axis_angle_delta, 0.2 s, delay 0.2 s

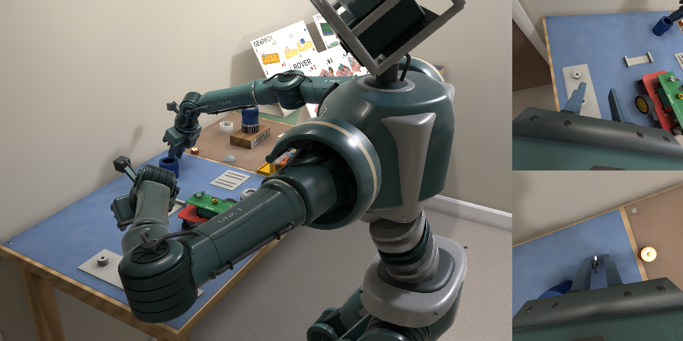R 728 -206 23, 43 -5 -90, -10 -99 1, 24. L 452 251 134, 61 -28 -74, -42 -91 -1, 42. Base. Camera -257 911 745, 47 -75 -47, -85 -52 0

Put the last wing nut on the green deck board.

right position: 0.0 0.0 0.0; gripper: 3.4
left position: 0.0 0.0 0.0
base: 0.0 0.0 0.0
